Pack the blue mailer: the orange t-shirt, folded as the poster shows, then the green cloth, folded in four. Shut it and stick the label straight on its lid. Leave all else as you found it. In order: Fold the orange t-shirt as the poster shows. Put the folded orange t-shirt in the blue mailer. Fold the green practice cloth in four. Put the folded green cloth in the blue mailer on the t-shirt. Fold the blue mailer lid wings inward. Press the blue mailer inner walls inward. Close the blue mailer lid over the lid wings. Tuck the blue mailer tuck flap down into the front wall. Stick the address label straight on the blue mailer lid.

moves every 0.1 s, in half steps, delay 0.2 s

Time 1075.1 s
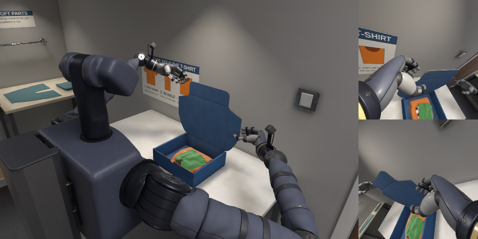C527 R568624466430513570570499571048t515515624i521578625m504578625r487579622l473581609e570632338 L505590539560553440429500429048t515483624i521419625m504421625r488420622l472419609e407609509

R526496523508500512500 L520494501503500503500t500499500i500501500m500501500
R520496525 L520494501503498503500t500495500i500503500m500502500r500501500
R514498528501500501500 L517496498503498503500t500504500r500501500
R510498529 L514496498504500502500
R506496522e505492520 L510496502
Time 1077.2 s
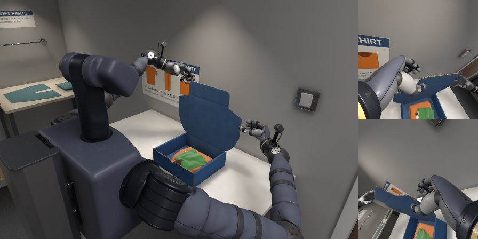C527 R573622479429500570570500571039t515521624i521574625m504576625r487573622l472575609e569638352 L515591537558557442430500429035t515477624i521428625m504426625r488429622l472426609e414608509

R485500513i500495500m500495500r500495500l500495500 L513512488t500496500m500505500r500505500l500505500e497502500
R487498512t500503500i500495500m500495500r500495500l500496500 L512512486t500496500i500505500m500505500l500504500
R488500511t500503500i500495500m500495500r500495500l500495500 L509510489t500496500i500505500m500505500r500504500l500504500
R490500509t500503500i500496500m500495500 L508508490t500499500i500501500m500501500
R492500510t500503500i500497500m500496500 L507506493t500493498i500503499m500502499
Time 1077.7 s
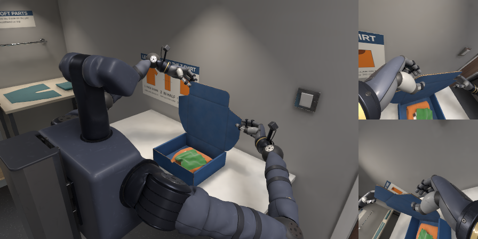C527 R570622483429500570570500571027t515525624i521567625m504568625r487566622l472568609e569638355 L519595534558557443430500429023t515472624i521435625m504434625r488435622l472432609e414609509

Rt500504500 L504504496t500498500i500501500m500501500
Rt500502500i500499500 Lt500493498i500505499m500503499
Rt500507498i500496499m500497499 Lt501489497i500507498m500504499
R499498499t499504500i500496500m500496500r500496500l500496500 Lt500501500i500499500m499500500r500504500l500504500
Lt500499500i500500501m499500500
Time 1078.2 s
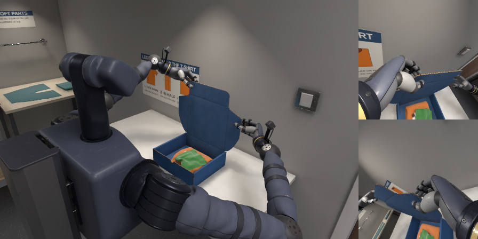C527 R569622484429500570570500571019t516530624i521563625m504563625r487565622l472566609e569637356 L520595533558557442430500429011t516464622i521440624m504437624r488436622l472434609e414610509

Lt500495499i500502500m500501500
Rt500501500 Lt501488496i500507498m500503499
Rt501507498i500496499m500498499 Lt499505502i500499501m500499501
Rt500501500i500499500m500499500 Lt500503501i500500501m500500501r500503500l500503500
Rt501504499i500497499m500498499 Lt500497499i500504499m500501500
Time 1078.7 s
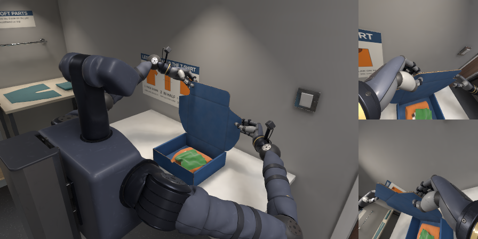C527 R569622484429500570570500571011t515534624i521559625m504560625r487561622l472562609e569637356 L520595533558557442430500429003t516459621i521442624m504439624r488440622l472438609e414610509

Rt501507498i500496499m500498499 Lt501487496i500508497m500505499r500499500l501500500
Rt500501501i500498500m500497500r500496500l500497500 Lt499503502i500501501m500503500r500501500l501502500
Rt500498501i500501501m500500501 Lt499509503i500496501m500503501
Rt500502499i500499499m500499500r500494500l500494500 Lt500505502i500498501m500498501r500504500l500504500
Rt501512496i500493498m500496499r500499500l501499500 Lt501493498i500504498m500502499r500501500l500501500
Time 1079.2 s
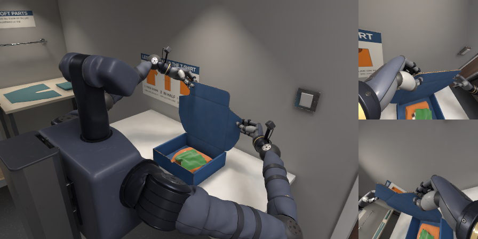C527 R569622484429500570570500571004t516537624i521556625m504557625r487558622l472560609e569637356 L520595533558557443430500429005t515462624i521443625m504442625r488443622l473441609e414610509

Rt501515495i500492497m500495498 Lt502485495i500508497m500503498
Rt499497501i500502501m500501500r500497500l500497500 Lt500499500i500501500m500501500
Rt500502499i499499499m500500499 Lt500497499i500501500m500501500r500503500l500502500
Rt501507497i499495498m500498499r500497500l500497500 Lt501492497i499505498m500502499
Rt501511496r501497499 Lt501488495i499507497
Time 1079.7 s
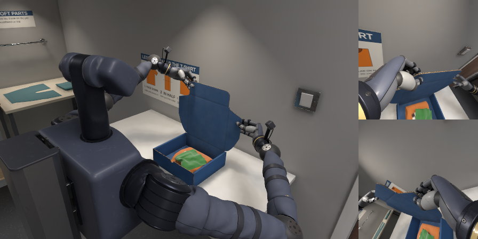C527 R569622484429500571571500571002t515539623i521556625m504556624r487555622l472556609e569637356 L520595533558557442430500429002t515460623i521444625m504443625r488444622l473442610e414610509

Rr501496498 Lm500503499r500503498l500502500
Rt501511496i500495498m500497499l500499500 Lt501489496i500506498r500504498
Rt501511496
Rr500497499 Lr500503499
Li500507498
Ri500495498
Rm501497499 Lt501489496
Rl500499500
Lt501488496
L496500496506500495500
Rt501512496l501499500 L492500491515500487500
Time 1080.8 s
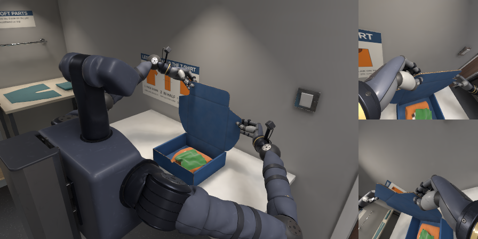C527 R569622484429500570570500571000t516541623i521554624m504555624r487554622l472554609e569637356 L520595533558557442430500429000t515459623i521445625m504444624r487445622l472446610e414610509

L489502488516500482500
L489502488518500481500i499509496m501503499r501503499l500501500
Rl500498499 L491502490521500481500
L491504487519500480500
L489506488521500478500
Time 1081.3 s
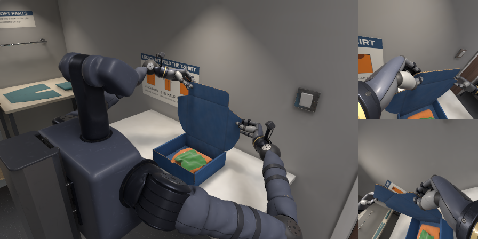C527 R569622484429500570570500571000t516541623i521554624m504555624r487554622l472554610e569637356 L518596531568556452432523431000t516458623i521444625m504445624r488447621l472446610e406617508

R500500500m500497499 L489508488521500478500
Ri499495499l501498500 L489510488521500478500
L489512488522502477500t499490496i500512496
Rt501513495 L491516490525502477500
Ri500496499r501496498 L492518488525502477500t498491497i499514495m500501500
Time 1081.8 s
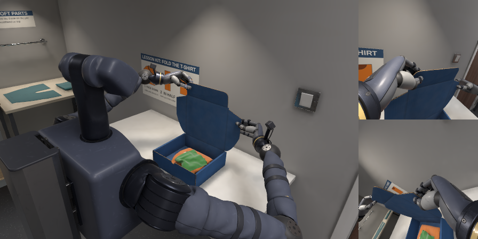C527 R568622484429500570570500571000t516540623i521553624m504554625r487554622l472555610e569638356 L515596528579549463440551438000t517456622i521442625m505446624r488449621l472447610e398626505

L492520488524502476500e487544482
Ri500497499 L493522490524500476500t496493497e494552478
Rr500497499 L495526491525500477500
L496528493525502477500t495495498i500515495
L497530494524502476500
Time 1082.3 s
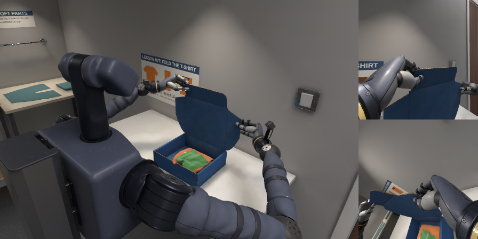C527 R568622483429500570570499571000t515539623i521553624m504554624r487555622l472555610e569638356 L512598525589536474455577454000t519453622i520439626m504446624r488449621l472447610e395639500

Ri500498499r501496498l502497498 L499532496524500476500t493497498i500515495
L500534497525500477500
L499532499525500477500
Rt502514495 L500532500524500476500
Rl501498499 L500532500524502479500t494497499i499517494m500502499
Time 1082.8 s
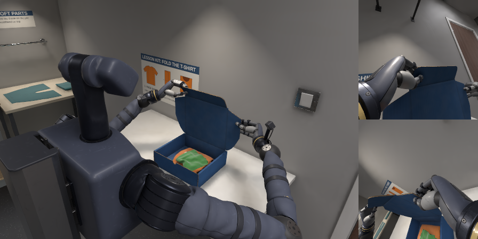C527 R568622484429500570570499571000t515539623i521553624m504554625r487555622l473556609e569638356 L510602523596520481476594475000t518454621i522438627m504445625r488449621l472447610e407660488

L501532501524502479500
L503530503522500477500i498519493m500504498
Rt502513495 L504530502522500477500
Ri500496498l500499500 L504528502524500479500r500502499e542506481
L504526504522500480500t498495498e536500489
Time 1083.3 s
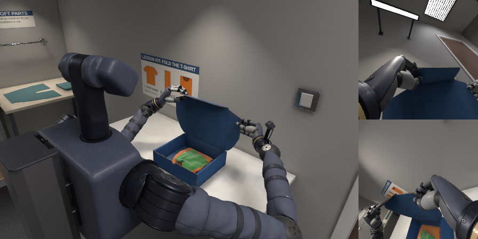C527 R568622484429500570570500571000t515540623i521554625m504554625r487555622l473555609e569638356 L510607523599501483498600497000t515456622i521441626m504444625r488446622l472447610e423668477

Rt502514495i500495498m500495498 L504524504519502480500i499515494e534496493
Rr500497499 L506524503518502481500t499494498r501504498
L504522504519500483500
L504522504518500484500
Rr501496498 L507520505515502487500
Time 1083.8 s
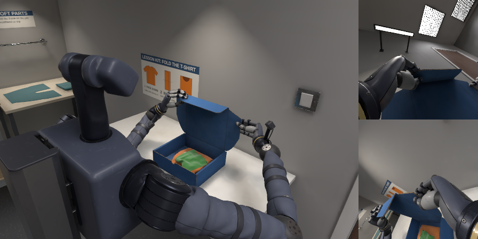C527 R568622484429500570570500571000t515541623i521554624m504554625r487555622l473555609e569638356 L510611523597485482518597517000t514457623i521443625m504444625r488445622l472447610e432667476

L504514504509502492500t501493497i499512495
L503510503
hold
hold
L501500501500500500500
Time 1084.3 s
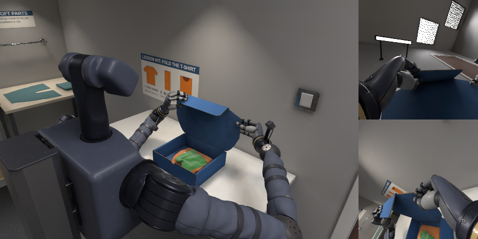C527 R568622484429500570570500571000t515541623i521554624m504554625r488554622l473555609e569638356 L511612523596480481525594525000t514457623i521444625m504444625r488444622l472447610e435665477

hold
Rt503514494r500497499l499499500 L501504501
hold
Lt502494498i499510496m500503499r500503498
Rl500498499 L501508501497502503500t501497499i500504498m500501499r500501499
L501510501494502505500t500501500i500499500m500499500r500499500
L501508501494500505500t500502500i500499500m500498500r500499500l500498500
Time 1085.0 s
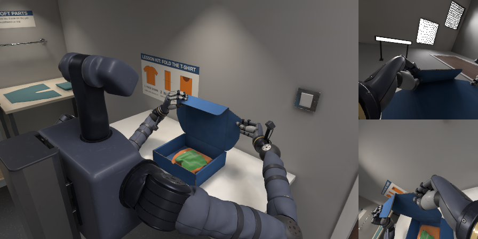C527 R569622484429500570570500571000t516541623i521554624m504554625r487555622l472555609e569638356 L511612523596479481525594525000t514458623i521444625m504444625r488445621l472447610e435665477

L500506503496500504500t500501500i500501500m500501500r500501500l500499500
L500504503496502504500t500502500i500501499m500500499r501501499l500498500
L500502503494502505500t500503500i500500499m500500499r501500499l500497500
L497500506494500505500t500512501i499493499m500492499r500488500l500487500
L494500505495502507500t500506501i499499499m500497499r500495499l500494500
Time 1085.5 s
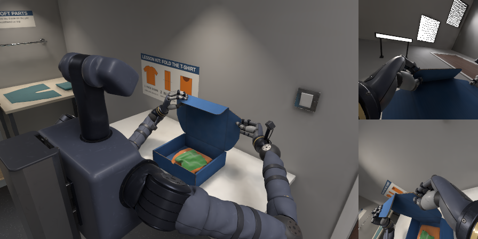C527 R569622484429500570570500571000t516540623i521554624m504554625r487554622l472554609e569638356 L511612524597482481522595521005t514459623i522439626m504440626r488441622l472445609e434666476

L490498507494502508500t501513502i499492499m501490499r500489499l499487500
L487496506491504508500t501505501i500499498m501495499r500498499l500495500
Rt502514495m500494497l501499500 L481496506491504508500t501512501i500491498m500489500r500491500l501490500
L478496509492504510500t500504500i500498499m500499501r500499500l501496500
L477496510492504510500t500510500i500492499m499494501r500492500l501490499
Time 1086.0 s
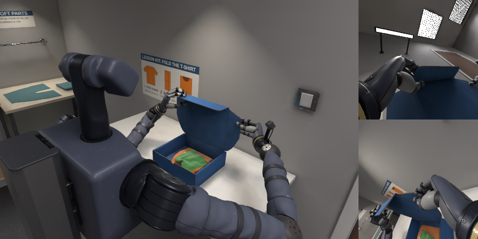C527 R569622484429500570570500571000t516540623i521554624m504554625r487554622l472554609e569638356 L508611525597488480515598514029t515472624i521428625m505430624r488431621l472431610e430666477

L477496510491504508500t500505500i500498500m500499500r500497500l500495499
L474498510491504508500t500508500i500495500m500495500r500493500l500493500
L471500513493504507500t500503500i500499500m500498500r500498500l500497500
L469500517493506507500t500505500i500498501m500496500r500495500l500495500
L469498517494506508500i500501501m500497500r500497500
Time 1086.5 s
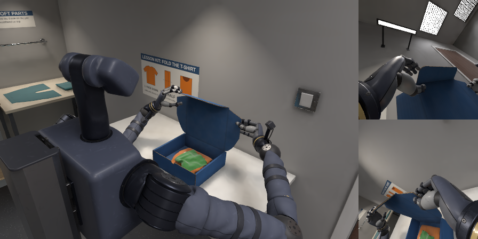C527 R569622484429500570570500571000t516540623i521554624m503554625r487554622l473554609e569638356 L501611528597495477507600506047t515483625i521419624m504423625r488423621l472420609e423666480

L480498510495504507500l500498500e475494512
Le486498505
hold
hold
L497500506497502503500
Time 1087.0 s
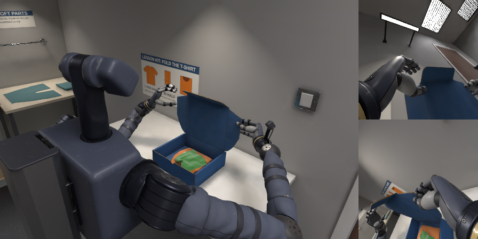C527 R569622484429500570570500571000t516541623i521554624m503554625r487554622l473554609e569638356 L496611531597499474502600502052t515487625i521420625m504420625r488419621l472417609e418665482

L491502511491504505500
L491504514487504509500
Rm501494497l499500500 L491504517487506512500
L489504518487506512500
L489504518485506513500
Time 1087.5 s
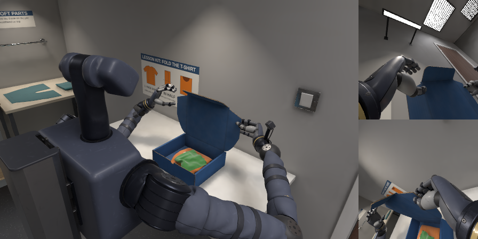C527 R569622484429500570570500571000t516541623i521554624m504554625r487554622l473554609e569637356 L495612533596502471497600495052t515487625i521420625m504420625r488419621l472417609e416663484

L489506518482506516500
L488504519482508516500t500501500i500499500m500499500r500499500l500499500
L489506521481508515500
L492506521479508516500
L493506519479510519500
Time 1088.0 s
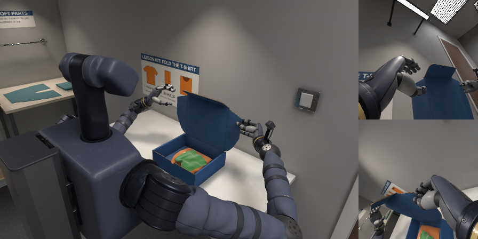C527 R569622484429500570570500571000t516541623i521554624m504554625r487554622l472554609e569637356 L491613538593510464482596480053t515487625i521419625m504419625r488419621l472417609e410659488

L495506521479510519500
Rt501514494l501499500 L496506520476508519500e478476517
L498508518475506517500l500501500e478478514
L498510518474506516500
L499508520474506516500t500498500i500501500r500501500
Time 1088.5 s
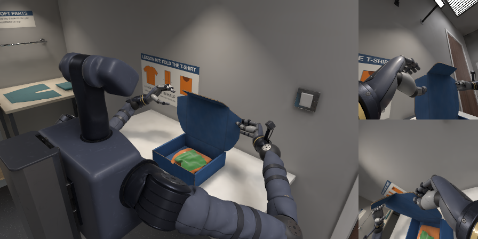C527 R569622484429500570570500571000t516541623i521554624m504554625r487554622l472554609e569637356 L490615543587516453464585462054t515487625i521419625m504419625r488418621l472416609e405653493

L502510520472506517500t500499500m500501500
L502510520472506517500
L502510520472506517500
L503510519472508517500t500499500
L505508517472508517500i500501500
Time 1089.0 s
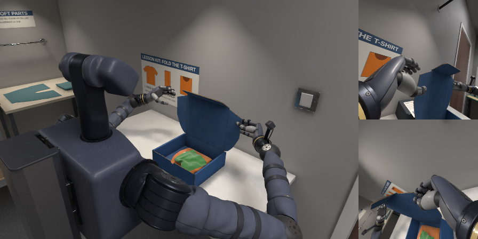C527 R569622484429500570570500571000t516541623i521554624m504554624r487554622l472554609e569637356 L490618548581516443449566445052t515487625i521420625m504420625r488419621l472417609e404647497

L506508516472506517500r500501500l500501500
L506508513474506516500m500501500
L507508510474506516500r500502500l500502500
L507508507472504514500t500495500i500503500m500502500
L507508507474500513500t500498500m500503500r500502500l500502500
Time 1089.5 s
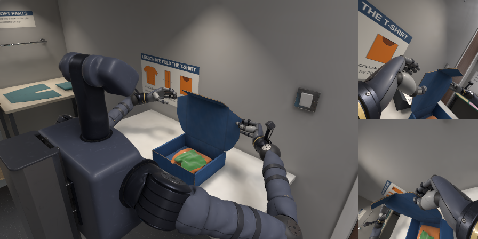C527 R569622484429500570570500571000t516541623i521554624m504554624r487554622l472554609e569637356 L491621552574511434436540435051t515486625i521420625m504420625r488420621l472418609e406642500

L507506505475498514500t500495500m500502500
L508504500477498513500t500499500i500502500m500502500r500502500l500502500
L510504499477498513500t500496500i500502500e484492503
L510504499478498512500t500498500i500503500m500503500r500503500l500503500
L510502496481498509500t500496500i500502500m500501500r500504500l500503500
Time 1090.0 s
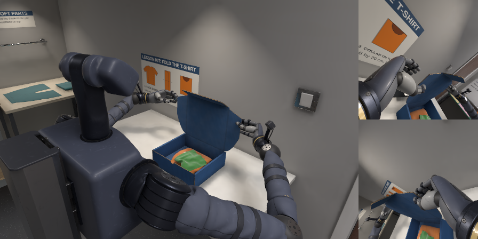C527 R569622484429500570570500571000t516541623i521554624m504554624r487554622l472554609e569637356 L493622554573504432432514428043t515482625i521424625m504423625r488422621l472421609e403640501

Rm500493496r500498500 L513502491485500508500t500491498i500505499m500503499r500507500l500507500
L521500481493500504500t500495500i500505500m500505500r500505500l500505500
L530500473t500496500i500508500m500509500r500508500l500505500
Rr501497499 L534500469i500508501m500510501r500505500l500505500
L531498469t500497500i500504500m500505500r500505500l500505500
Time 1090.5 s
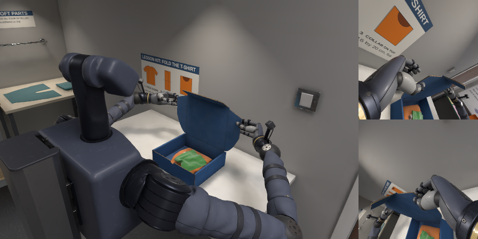C527 R569622484429500570570500571000t516541623i521554624m503554624r487554623l472554609e569637356 L498623551574500432432500426030t515474624i521430625m504428625r488430621l472428609e402641500

L518500481t500496500i500504500m500504500r500504500l500505500
hold
L500500500t500497499i500504499m500502499
Lt500498500i500503500m500503500r500503500l501503500
Lt500497500i500503500m500504500r500504500l501504500
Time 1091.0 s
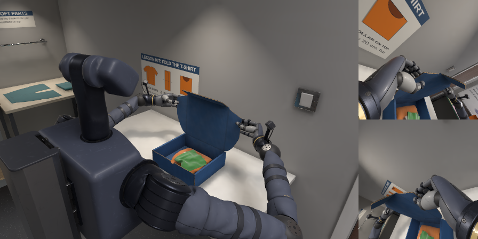C527 R569622484429500570570500571000t516540623i521554624m503553624r488554622l472554609e569638356 L503623546574500432432500426018t515470624i521437625m504437625r488437622l472434609e402642500

hold
Lt500501500i501500500m499500500l500502500
Lt500495498i500503499m500501499
Lt499498500i500501500m500501500
Lt500496499i500502499
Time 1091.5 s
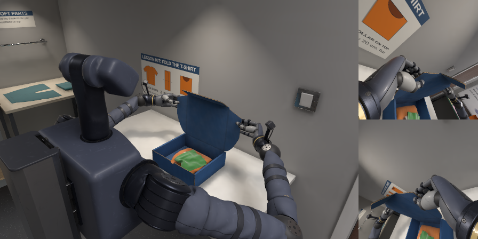C527 R569622484429500570570500571000t516540623i521554624m503553624r488554622l472554609e569638356 L503623546574500432432500426012t516467624i521441625m504440625r488441621l473438609e402642500

Lt501492498i500504499m500503499
Lt500500501i500502501m500503500r500503500l500503500
Lt500500501i500501501
Li500498500m500499500r500505500l500505500
Lt501491497i500504498m500503499r500501500l500501500
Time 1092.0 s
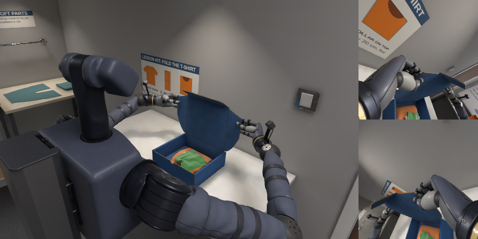C527 R569622484429500570570500571000t516540623i521554624m503553624r488554622l473554609e569637356 L503623546574500432432500426005t515463624i521444626m504444625r488443622l472441609e402642500

Lt500498500i500503500m500503500r500503500l500503500
Lt499498501r500504500l500504500
Lt500501500i500498500m500499500r500503500l500503500
Lt501493497i500501498m500499499
Lt502486494i500504497m500502498r500502499
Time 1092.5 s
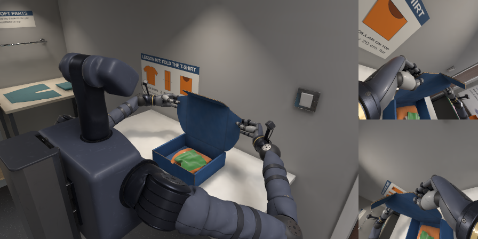C527 R569622484429500570570500571000t516540623i521554624m503553624r488554622l473554609e569637356 L503623546574500433433500426002t515462624i521445625m504446625r487447622l472446609e402642500

Lt501486495i499506498r500503499
hold
Lr501504498
Lt501487495i500506498m500503499l500501500
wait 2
Li500506498r500503499
Le512510495
Le520520490
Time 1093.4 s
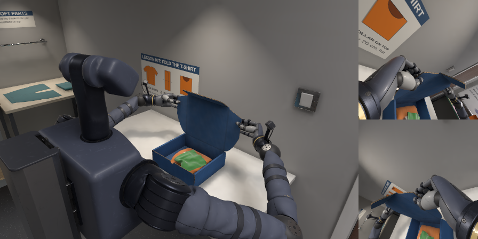C527 R569622484429500570570500571000t516540623i521554624m503553624r488554622l473554609e569637356 L503623546574500432432500426000t515459623i521446624m504446624r488447622l472446609e402642500

Le525522488
Le523520490
Re494514505
Re487528509
Re482534510
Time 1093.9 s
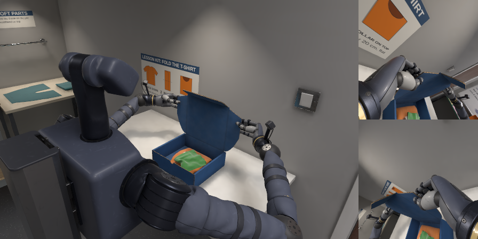C527 R569622484429500570570500571000t516541623i521554624m503553624r488553622l473553609e568639356 L503623546574500433433500426000t515459623i521446625m504446624r487446622l472446609e408647497

Re481534512
Re478536514
R499500499500504500500e484524506 L499500499499496501500
R494502497500510500500e501502486 L496500496499488501500e485520487
R492502494499516501500e513484472 L493500493500484500500
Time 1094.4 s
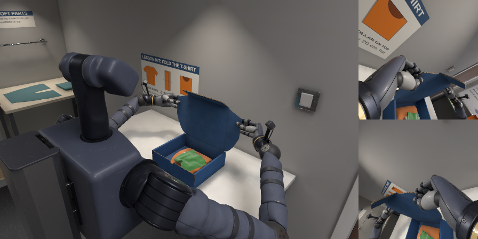C527 R569622484430500571571500570000t516541623i521554624m503553624r488553622l473553609e563647359 L503623546575500433433500425000t515459623i521446625m504446624r487446622l472446609e407647497

R489502491499516501500e516476470 L493500490500482500500
R490502492500516500500e511480474 L493500490500482500500
R486502494500516500500e501500483 L493500490500482500500
R481500493500520500500e472548501 L494500487499478501500i499507497m501503499r501504498l501502499
R479500492499526501500e441590518 L492502483499474501500
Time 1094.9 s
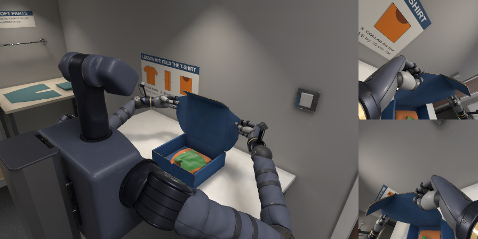C527 R567622482442500581581499558000t516541623i521554624m503553624r488554622l473554609e566644352 L501623544585500447447500415000t515459623i521446624m504446624r487446622l472445610e399653492

R478500493500532503500e420602534 L492502480500470500500
R478502493501534501500 L495502477499466501500e443490487
R478500496501534501500 L499502472497470500500e463504483
R477500499500530503500 L502502469499474499500e499536472
R476502500500528503500 L506502471500474500500e533564456
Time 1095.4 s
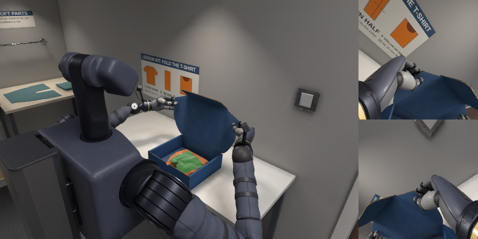C527 R563622480467501595595499533000t516542622i521555625m503554624r488553622l472554610e546667360 L499622541596501474474500404000t516458623i520445625m504446624r488447622l472445609e384653488

R473502503500530500500i499492497l501498499 L508502474499470499500t501490496i500509496m500504498r500502499e562582441
R470502506499532501500e422532551 L508502474497466500500
R469504507500534503500e434522549 L508502474497466500500
R470504508500534503500t500511496m501492496e444514545 L510504475497466500500
R471504510500530503500e457506542 L511504476497468500500t500491497i499511496l499500500
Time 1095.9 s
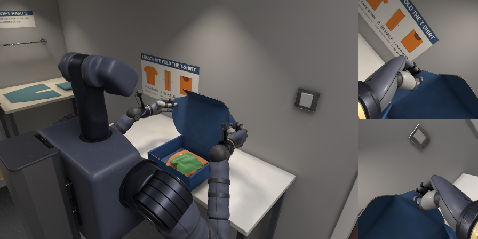C527 R559622478498500600600499502000t516543622i521556625m503554624r488553622l473554609e527677371 L499622535600500503503501400000t516457622i521444625m504445624r487447621l473447609e399672473

R474506513500526503500e471500534 L511504479497474500500
R477506513499518501500e482498527 L511506482497482500500e549520459
R478506512499510501500t500507497i499495498m501495498r500498499l499500500e491498517 L511506485500488500500t500494498i500506498m500503499r500502499e527510476
R481506512499502501500t500501500i500499500m500499500r500499500l500501500e504496507 L511506485500496500500t500499500i500501500m500501500r500501500
R482506513499494501500t500499500i500501500m500501500r500501500e514494498 L511506485497506500500t500500499i500499500m500499500r500499500l501499500
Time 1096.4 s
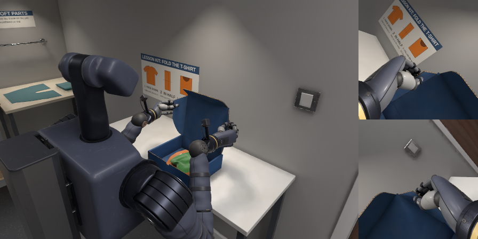C527 R554622479520500598598499480000t516542623i521555625m504554624r488553622l473553609e521677378 L499622531597500525525501403000t516458623i521445625m504445625r487446621l472447609e414680460

R482506513499488501500t500498500i500503500m499502500r500502500l500503500e522494494 L511506485497510500500t500501500i500498500m500498500r500498500l501498500
R480504510499486501500t500500499i500501500m500500499r500501500l500501500e530492489 L511506485499514501500t500499499i500500499m500500499r500500499l500499500
R481502509500482500500t500499500i500501500m500501500r500501500l500502500e543486482 L511502485499518501500t500501500i500500499m500500499r500499500l500499500
R483500508500480500500t500494501i500506500m500506500r500505500l500507500e548482478 L508500485500520500500t500507500i500494500m500494500r500492500l499491500
R483500508500478500500t499491501i500507500m501508500r500511499e538486479 L508500485500520500500t499510501i500492500m500492500
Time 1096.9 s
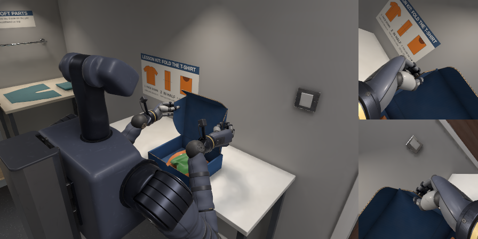C527 R549622481511500599599499489003t517540623i521559625m503558625r487556623l473556609e528675375 L501622527599500516516500401003t516460623i521442625m504442625r487444622l473445609e409679462

R483500508500478500500t499491501i500507499m501508500r500511498l500508500e528490483 L508500485499520501500t499510501i500491500m500492500r500490500l500491500
R484500506499480501500t499492501i500506499m501507500r501509498l499509500 L508502488499518501500t499508501i500493500m500494500r501492500l500491500
R486500505499480501500t499492501i500506499m501507500r501507499l499510500 L508502488500518500500t500507501i499492500m500494500r501493500l500491500
R486500505500480500500i500505500r500503500 L506502489500520500500r501496500
R488500505500482500500t500493500i500505500m501504500r500503501l500506500 L508502490500520500500t500506500i499494499m500497499r500496500l500494500
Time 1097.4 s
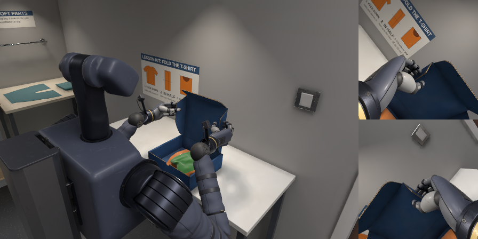C527 R546622481493500600600500507029t515528624i521572625m504572625r488570621l473569609e536672370 L502622523600500499499500400030t515473624i521428625m504427625r488431622l472431609e400675468

R488500505500482500500i500502500 L506502492500518500500i500499500r500498500
R490500504500482500500t500497500m500499500r500501500 L503502494497514500500i501502500m500502499
Ri500498500m500497500 L503500497499508501500i501504501m500504500
Ri500497500m500495500 L504500496m500506500
Ri500496500m500494500 Li500504500m500506500
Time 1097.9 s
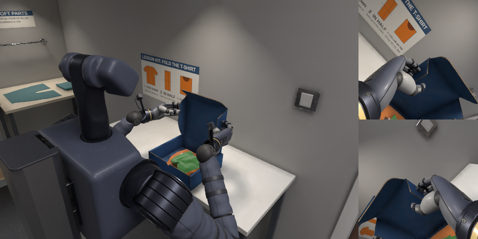C527 R544623482481500598598500519041t515521624i521577625m504578625r488573621l473575609e541670366 L502623521599500487487500401040t515478624i521425625m504422625r488427622l472425609e392670474

Rm500493500 Lm500506500
Ri500497500m500493500 Li500503500m500506500
Rm500493500
Rm500494499 Li501500500m500505500
Rm500494499 Li500499500
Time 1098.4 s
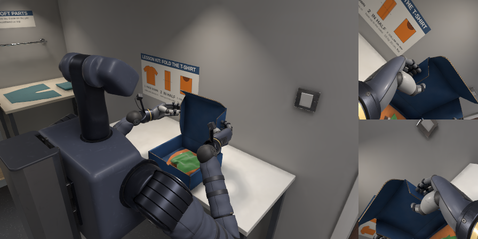C527 R544623482481500598598500519037t515521624i521572625m504574626r488573621l473575609e541670366 L502622520599500486486500401036t515478624i521429626m504427625r488427622l472425609e392670474

hold
hold
hold
hold
R490502498500496494500 L496504496506504500500
R486504494501494486500 L490506492513506499500
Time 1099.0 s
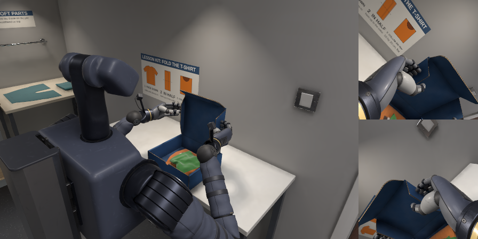C527 R544622482481500598598500519036t515521624i521572625m504572625r488573621l473575609e541670366 L502622520599500486486500401035t515478624i521428625m504429625r488427622l472425609e392670474

R483506491501492483500 L488508489514508498500m501501499
R483506491501492483500e514494474 L488508489516508499500
R483508491501492483500 L485508489518506499500
R482510489502490482500m499498499 L483510491518506499500m500498501
R481512488501490480500 L483512491518508499500
